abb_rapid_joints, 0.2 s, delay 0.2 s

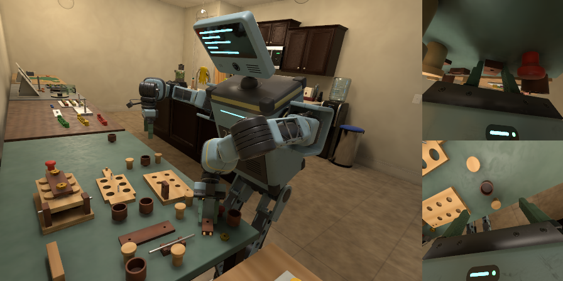R joints 130 83 -98 130 -83 95 -117, 352 -376 170, -1 0 -100, -28 -96 0, 110. L joints 120 9 -127 123 -115 98 -11, 387 151 18, 42 52 -74, -77 64 0, 41. Torso joints 436. Base. Camera 831 620 512, -64 -71 -31, -76 64 10
T_ROB_R: MoveAbsJ [130.4,83.0,-98.4,129.8,-82.7,95.5,-117.0], vmax, fine, tool0;
T_ROB_R: g_MoveTo 110.0;
T_ROB_L: MoveAbsJ [119.5,9.3,-127.1,123.3,-114.6,97.9,-10.8], vmax, fine, tool0;
T_ROB_L: g_MoveTo 40.7;
Set_torso [435.8];
Set_base [0.0,0.0,0.0];

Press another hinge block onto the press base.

T_ROB_L: MoveAbsJ [120.2,9.5,-126.6,123.8,-113.9,98.1,-11.0], vmax, fine, tool0;
T_ROB_L: g_MoveTo 0.7;
Set_base [-0.1,0.0,0.0];
